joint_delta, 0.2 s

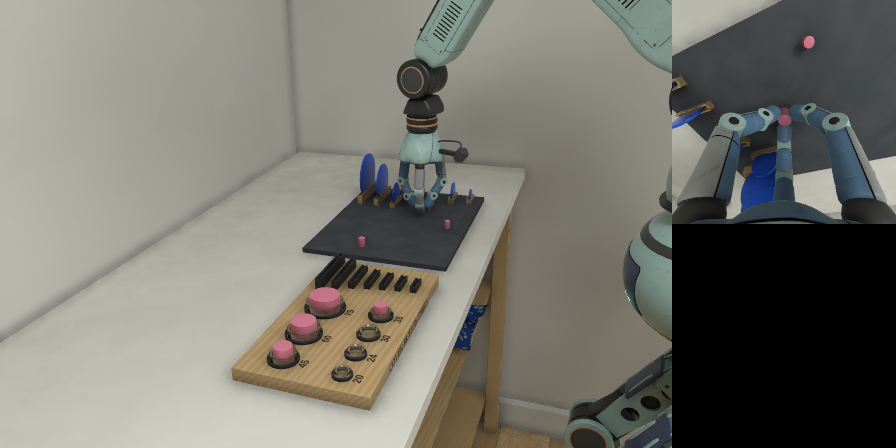R joints 13 31 107 3 33 -55, 445 -108 40, 0 0 -100, 77 64 0, 12, tips 0 -13 147, 13 8 147, -12 8 147. Torso joints 256. Base. Camera 122 1093 504, 36 -85 -38, -93 -38 -4

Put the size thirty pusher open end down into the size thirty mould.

R467479518490503541488t500503498i496497498m504497498
